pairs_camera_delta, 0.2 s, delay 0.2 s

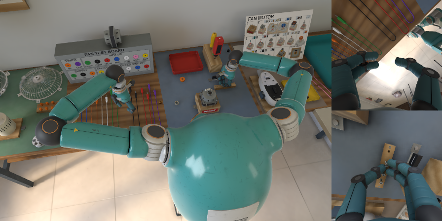R 345 -163 1301, -3 45 89, -46 -80 39, 1, tips 0 -11 146, 12 9 147, -12 5 146. L -190 -14 1025, 1 53 85, 76 55 -36, 32, tips 0 25 130, 12 -24 131, -12 -24 131. Base. Camera 1068, -1 -52 -85

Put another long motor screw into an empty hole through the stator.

R: position x=+0 y=-3 z=-5 grip=-1 thumb thumb_x=+0 thumb_y=+1 thumb_z=-1 index index_x=+0 index_y=-2 index_z=-1 middle middle_x=+0 middle_y=+0 middle_z=+1 | L: position x=+0 y=+0 z=+0 grip=+1 thumb thumb_x=+0 thumb_y=+0 thumb_z=+0 index index_x=+0 index_y=+0 index_z=+0 middle middle_x=+0 middle_y=+0 middle_z=+0 | base forward=+0 left=+0 turn_left=+0.0
